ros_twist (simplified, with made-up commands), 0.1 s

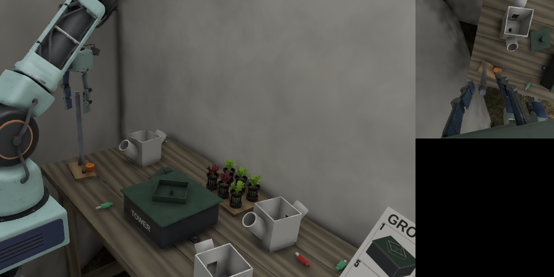R 392 410 235, 0 2 -100, 42 -91 -2, 60. Base. Camera -161 -701 653, 67 63 -40, 70 -71 7

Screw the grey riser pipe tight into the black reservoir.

twist: {linear: {x: 0.005, y: 0.007, z: -0.076}, angular: {x: 0.00, y: 0.00, z: 0.00}}
gripper: {position: 0.060}
cmd_vel: {linear: {x: 0.000, y: 0.000}, angular: {z: 0.00}}
